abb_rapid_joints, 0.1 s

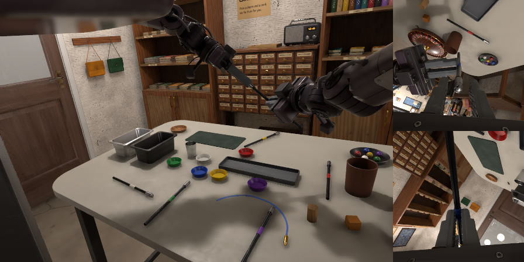R joints 43 47 -87 92 9 11 15, 541 -29 238, 53 80 -26, -75 30 -60, 8. L joints 71 51 -93 100 -30 9 82, 527 43 294, 22 -73 -64, 83 49 -27, 29. Torso joints 930. Base. Camera -80 -321 422, 67 65 -36, 66 -74 -9
T_ROB_R: MoveAbsJ [42.7,47.4,-86.6,91.8,9.4,10.7,15.4], vmax, fine, tool0;
T_ROB_R: g_MoveTo 7.8;
T_ROB_L: MoveAbsJ [70.8,50.7,-92.8,99.6,-29.9,9.0,82.4], vmax, fine, tool0;
T_ROB_L: g_MoveTo 29.3;
Set_torso [929.8];
Set_base [0.0,0.0,0.0];

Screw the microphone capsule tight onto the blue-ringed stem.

T_ROB_R: g_MoveTo 0.3;
T_ROB_L: MoveAbsJ [70.8,50.8,-92.8,99.8,-29.9,8.9,82.5], vmax, fine, tool0;
T_ROB_L: g_MoveTo 8.3;
Set_base [-0.2,-0.1,0.0];
